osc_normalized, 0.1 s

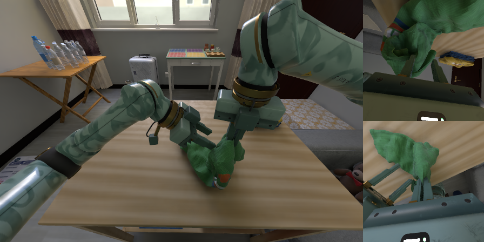R 432 -126 184, -1 0 -100, -30 -95 1, 4. L 467 -79 151, 1 -78 -62, 100 1 0, 42. Base. Head 0 41. Camera 235 0 420, 75 0 -66, 0 -100 0

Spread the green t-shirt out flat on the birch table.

[0.000, 0.000, 0.000, 0.000, 0.000, 0.000, 1.00, -0.002, -0.020, -0.010, 0.000, 0.000, 0.000, 0.23, 0.000, 0.000, 0.000, 0.000, 0.000]
